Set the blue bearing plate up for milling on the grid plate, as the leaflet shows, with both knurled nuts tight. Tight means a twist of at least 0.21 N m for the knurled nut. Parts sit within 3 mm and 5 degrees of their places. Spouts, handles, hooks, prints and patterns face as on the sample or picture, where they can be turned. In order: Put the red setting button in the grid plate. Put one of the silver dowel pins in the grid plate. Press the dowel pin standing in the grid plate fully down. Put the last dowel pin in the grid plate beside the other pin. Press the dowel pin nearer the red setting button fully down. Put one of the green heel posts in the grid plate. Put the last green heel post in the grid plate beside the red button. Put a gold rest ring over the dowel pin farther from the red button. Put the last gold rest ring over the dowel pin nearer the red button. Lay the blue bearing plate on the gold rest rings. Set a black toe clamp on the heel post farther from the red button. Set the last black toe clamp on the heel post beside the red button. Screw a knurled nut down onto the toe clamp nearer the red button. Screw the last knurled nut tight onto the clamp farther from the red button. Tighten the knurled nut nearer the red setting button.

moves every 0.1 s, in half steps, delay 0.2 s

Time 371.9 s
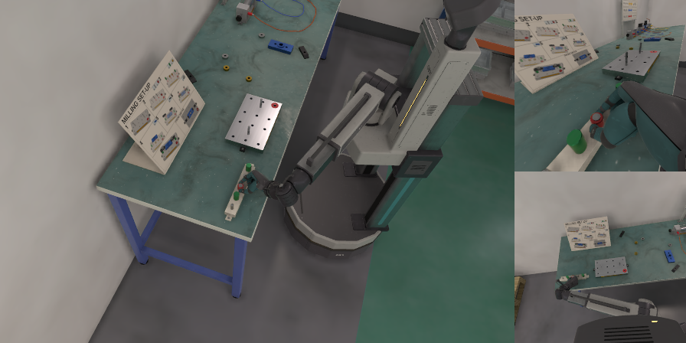C556 R511845464428569498498500600004t515530621i517564623m506534581r492530573l483531565e565809457

R498472501m500499496r500499496l500499496
R497464505m500499496r500499496
R496452519500504500500m500499496r500499496l500500498
R495440538500508500500m500499496r500500496l501501498
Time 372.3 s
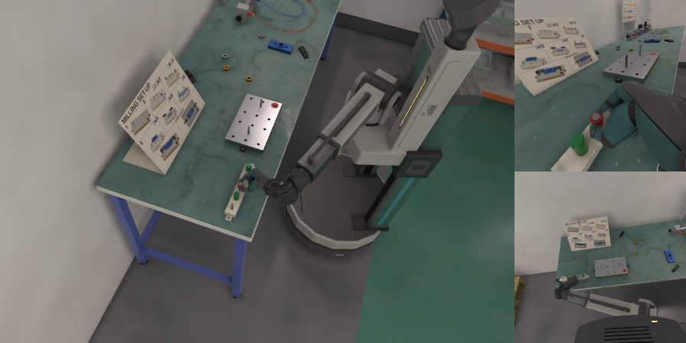C556 R511841463428570498497500600003t515530621i517564623m507533577r492529570l483530560e565806457

R493440569500510500500
R491446597500512500500m500500497r500500497
R489458611500512500500
R489468614501512502500
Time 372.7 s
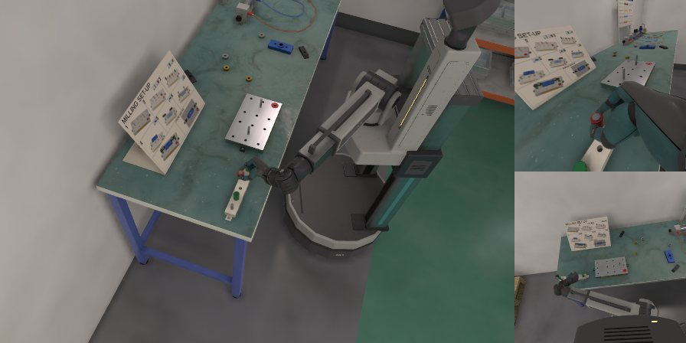C556 R510829472428570501502500600003t515530621i517564623m507531572r492529566l483531557e564796463

R488474615501512502500
R488480615500512500500
R486484617500514500500
R485486615503514500500
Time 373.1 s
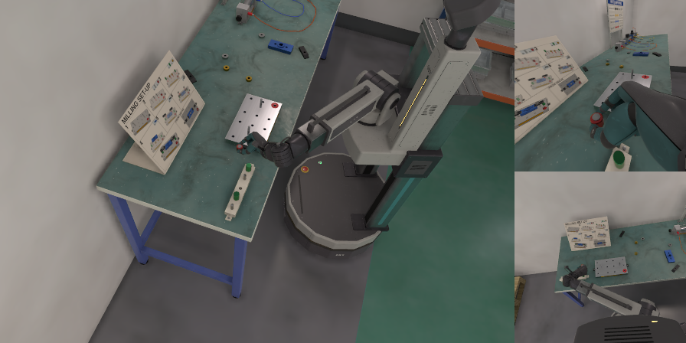C556 R508821497429570507511501599003t515530621i517564623m507532570r492528565l484531557e562789483

R485490615503512500500
R483492616501512502500
R480494616500514500500
R478496616500514500500
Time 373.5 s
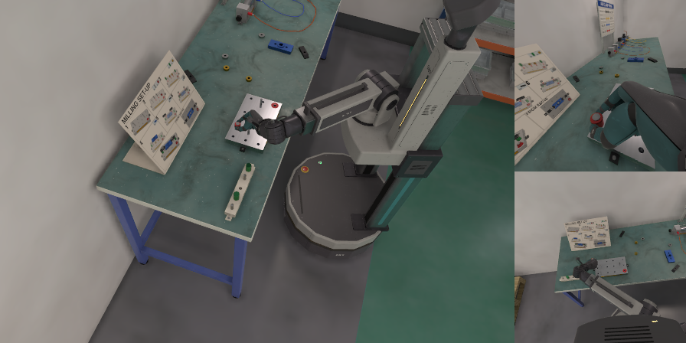C556 R505818523430570514520500598003t515530621i517564623m507532570r492528565l484531557e558787502

R477496619501512502500
R477498619501512502500
R481502621500512500500t503516495m500501499r500501498
R486504622503512500500
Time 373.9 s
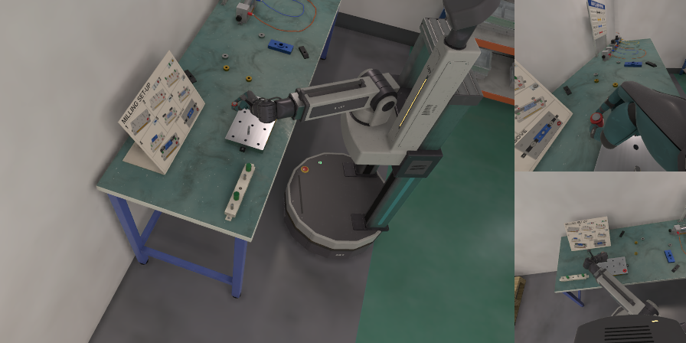C556 R501817549431570520529501596003t515530621i517564623m507532570r492528565l484531557e553786521

R491506623503512500500
R496508622500514500500
R499510616500512500500
R500514608501512502500
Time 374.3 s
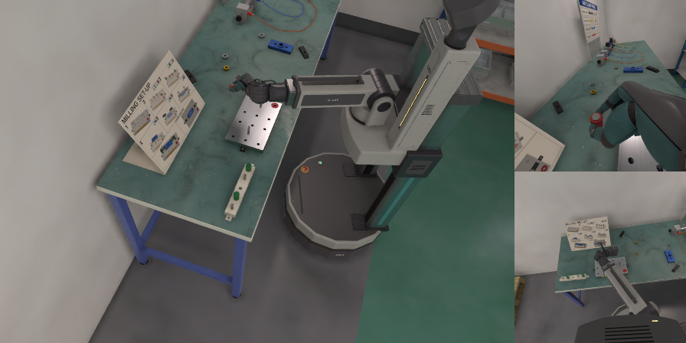C556 R498818575434570526537500593003t516530621i517564623m507532570r493529564l484531556e548787540

R501518591503510500500
R500520574502508499500
R501524551500506500500
R502524533500506500500
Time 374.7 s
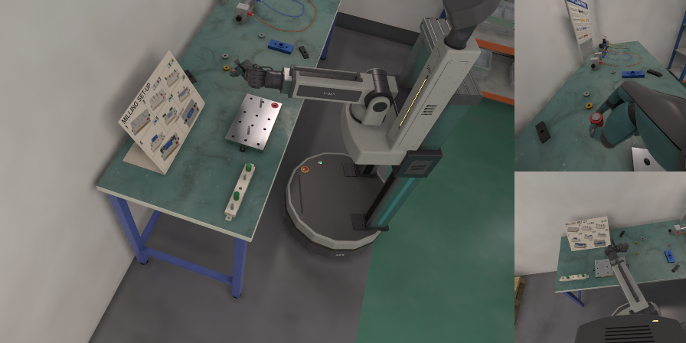C556 R499820599436570532545500589003t516530621i517564623m507533570r493529564l484531556e546789557

R500516516
hold
hold
hold
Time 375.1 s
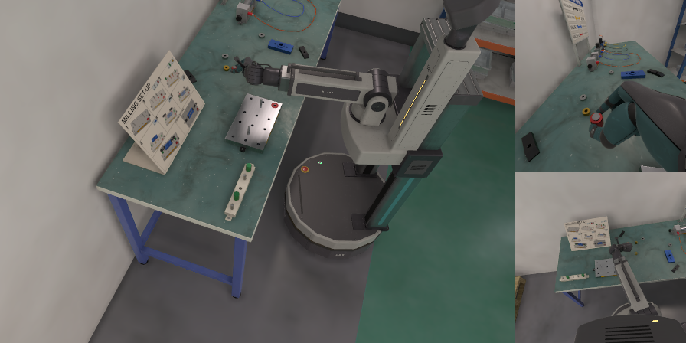C556 R500825607437570534548500588003t516530621i517564623m507533570r493529564l484531556e545792563

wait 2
B494504500
B485510500
B475516499
B466521499
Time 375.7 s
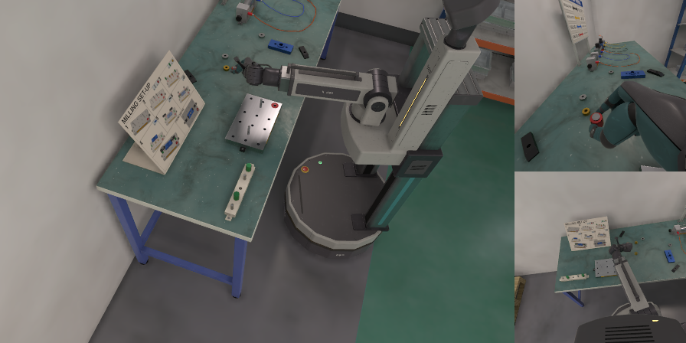C556 R500825607437570534548500588003t516530621i517564623m507533570r493529564l484531556e546792562

B459526499
B454530499
B451532499
B451531499
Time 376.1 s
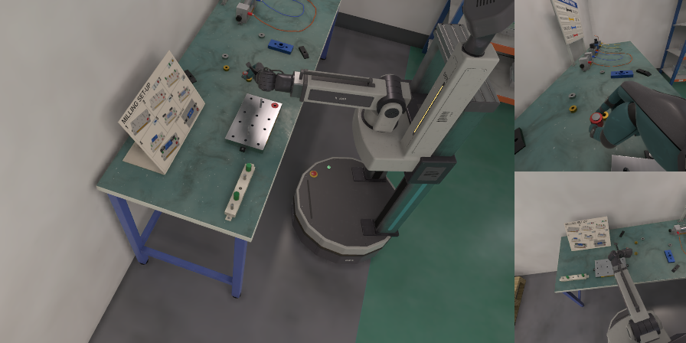C556 R515825598437570535548500587003t516530621i517564623m507533570r493529564l484531556e560792554

B453529499
B458527499
B465523500
B473518500
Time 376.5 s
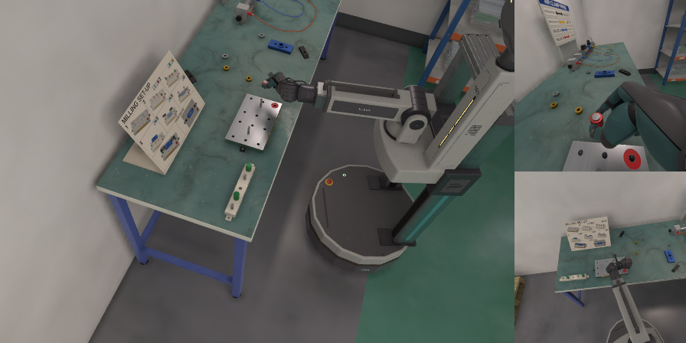C556 R537825585437570535549500587003t516530621i517564623m507533570r493529564l484531556e582792541

B483511500
B493504500
hold
hold
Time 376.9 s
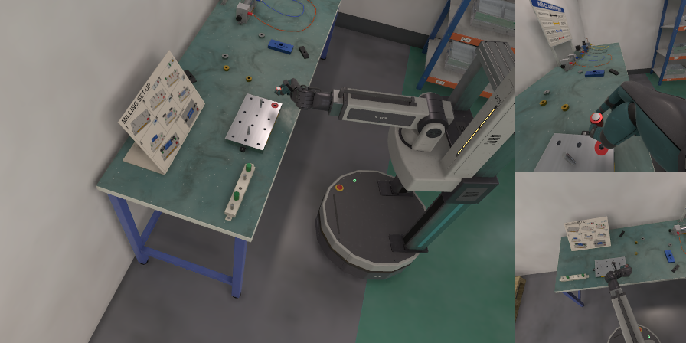C556 R549824577437570535549500587003t516530621i517564623m507533570r493529564l484531556e594792533

hold
hold
hold
hold
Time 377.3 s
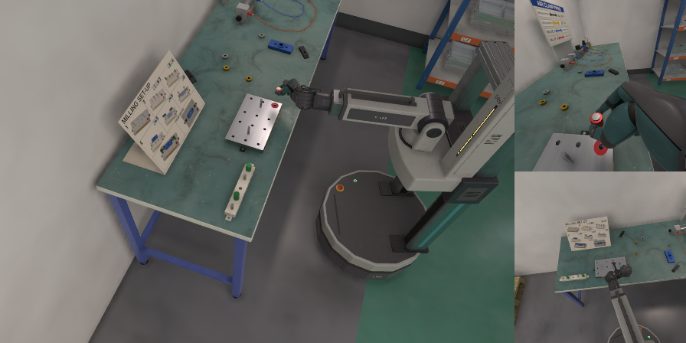C556 R549825577437570535549500587003t516530621i517564623m507533570r493529564l484531556e594792533

R495520497
R494540492499500498500
R492548491
R491546489500500497500
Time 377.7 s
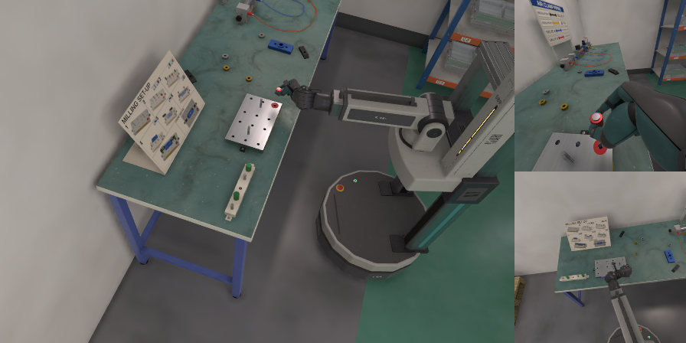C556 R549826577437570535549500587003t516530621i517564623m507533570r493529564l484531556e594794532

R492540491
R495530494
R496518498499500498500
R497506500
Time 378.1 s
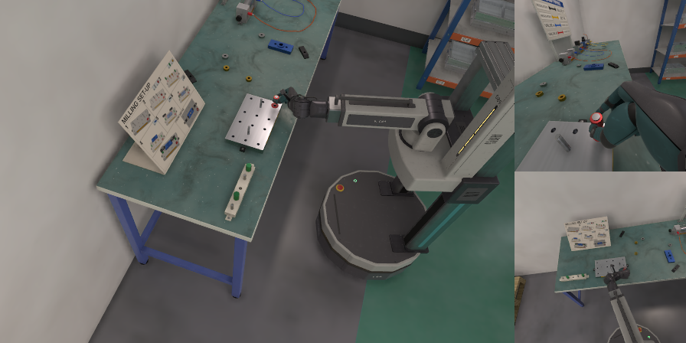C556 R548836575438571535549499587003t516530621i517564623m507533570r493529564l484531556e592801530

hold
hold
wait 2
R498504501
R498508501
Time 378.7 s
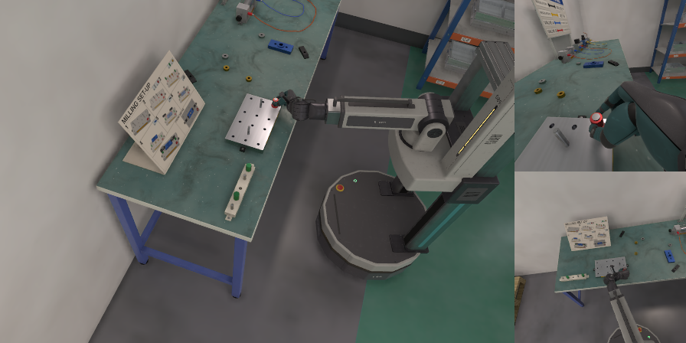C556 R547839574439571535549499587003t516530621i517564623m507533570r493529564l484531556e591803530

R500510500
R500510500
R498510501
R498510501
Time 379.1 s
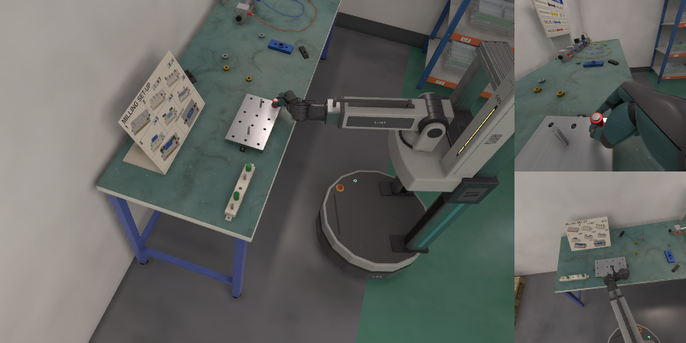C556 R547840574439571535549499587003t516530621i517564623m507533570r493529564l484531556e591804530

R498512501
R498512501
R498512501
R497512500
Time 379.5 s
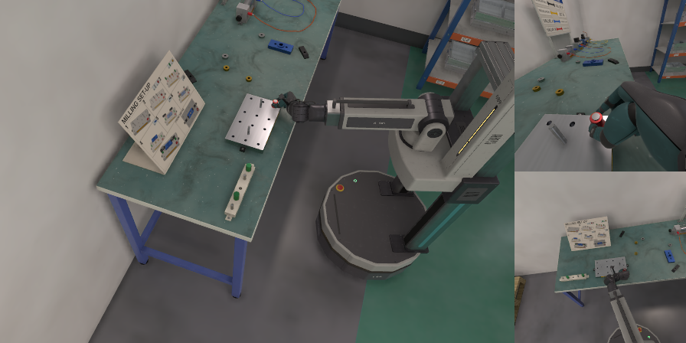C556 R547842574439571535549499587003t517530622i517564623m507533570r493529564l484531556e591806530

R497510500
hold
hold
hold
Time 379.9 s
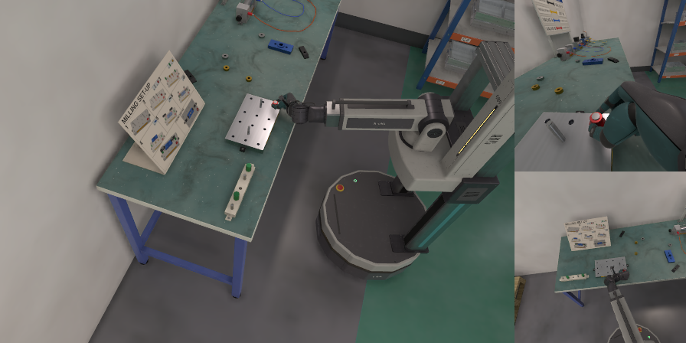C556 R548844574439571535549499587003t517530622i517564623m507533570r493529564l484531556e591807530

R497504503t500508498i500491498r500500499
Rt500501500i499500500r500500501l501500500
R497504500t500499500i500501500r499500500l499500500
Rr500500499l499500500
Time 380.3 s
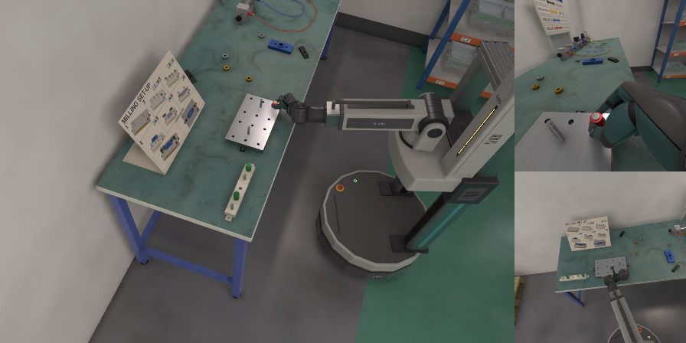C556 R547844574439571535549499587004t517530622i516564623m507533570r493529564l484531556e591807530

R498502501t500499500i501500500r500500499l500500501
R498498501t500499500i500501500l501500500
R498488501t500495500i500505500m500500501r500500501l501500501
R498480501t499494500i499508500m500502505r500500505l500499505
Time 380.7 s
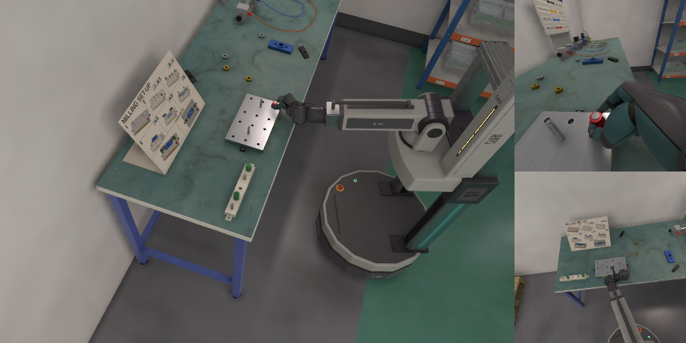C556 R547844574439571535549499587006t517528622i517566623m507533570r493529565l483531556e591808530

R498476501t498495500i499506500m500502508r499501509l499500509
R498474501t498498500i499502500m499502512r499501508l499500506
R498484501m500501507r499501506l500502508
R498496501m500502505r499502505l500502507
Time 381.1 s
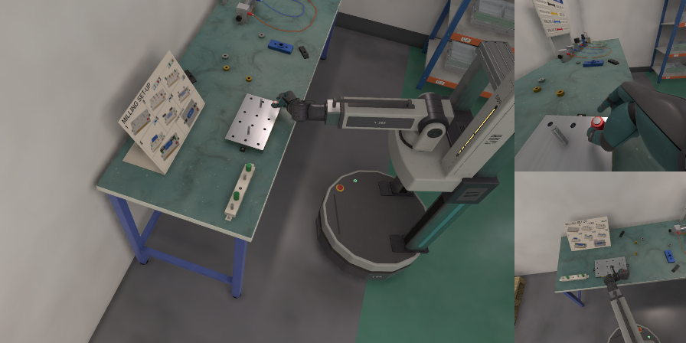C556 R547840574439571535549499587016t516523622i516573623m507534576r492529571l482530563e591804530

Rm500501503
Rm500501503r500501502
hold
Rm500501502
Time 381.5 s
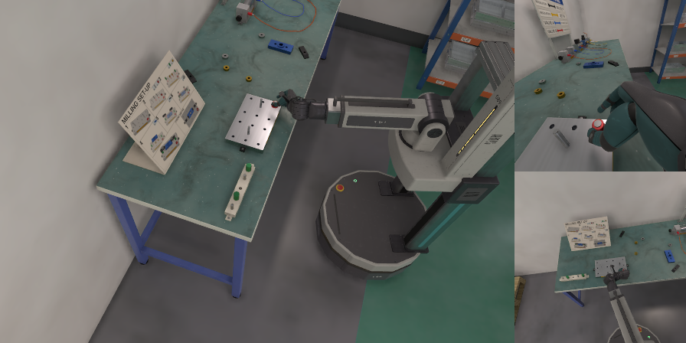C556 R547838574439571535549499587017t515522622i515573623m507536584r491532578l482532570e591803530

Rm499501502
R499502498
hold
Rm500500501
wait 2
R498498501t500503500i500497500
R497494497t500505500i500496500
R494482474498496501500i500495500
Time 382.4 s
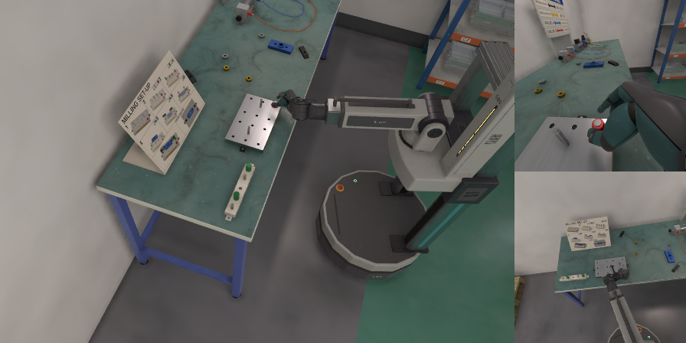C556 R547838574439571535549499587017t515522622i515573623m506537587r491532579l482532570e591803530

R489470447498492501500t500504500i500495500
R484470419500490500500t500501500i500497500
R477478399501490502500t500508498i500492499m500499498r500499497l500500499
R474484391501490502500t500502500i500499500m500499500r500500499l500500501
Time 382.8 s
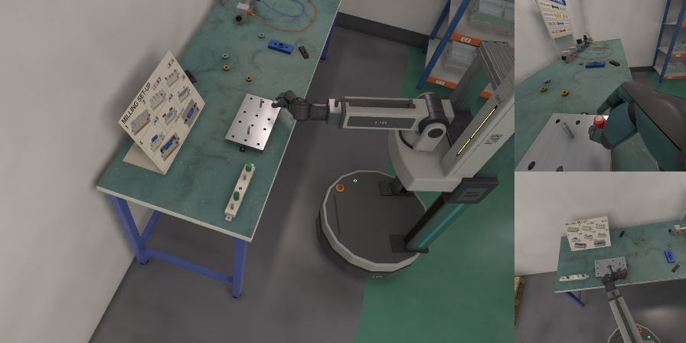C556 R546834568437571532546500589010t515527622i516567623m506537587r491532579l482532570e592799526

R474490389500488500500t500504499i500495499r500500499
R474494389500488500500t500498501i500503500m500500501r500500501
R474496389498488501500
R472498390498488501500
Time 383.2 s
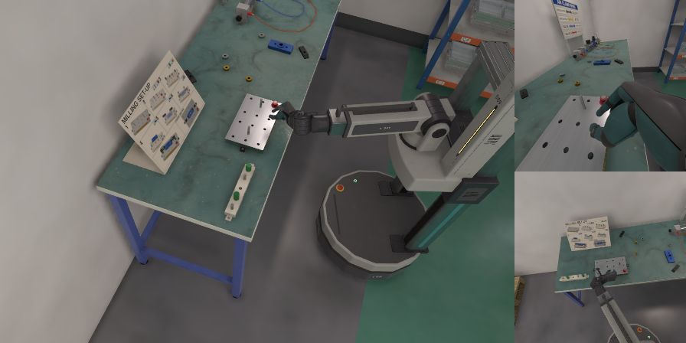C556 R541830544435570528539500592003t515531621i516563622m506536586r491531578l482532570e590797508

R471500388498488501500
R471502388500488500500i499500500r500500499
R471504388501486502500i500499500
R469506390500486503500
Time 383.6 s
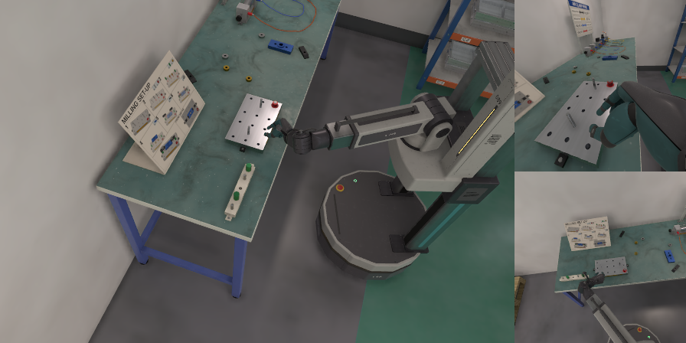C556 R536829519432570523531500595005t515530622i516565622m506536587r491531579l482532571e587796489

R469508392498488501500i500501500
R469512398498490501500
R469514408498490501500
R471514422500490500500i500499500
